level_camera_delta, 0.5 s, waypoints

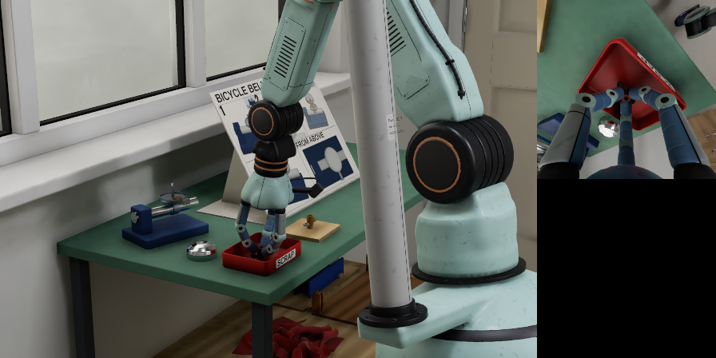R -15 583 1552, -11 99 11, -35 6 -94, 10, tips 0 -13 147, 11 6 147, -12 6 147. Camera 612, 0 28 96, 100 1 0

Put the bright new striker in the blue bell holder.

R506454500500499500516t500492500i507504500m493505500
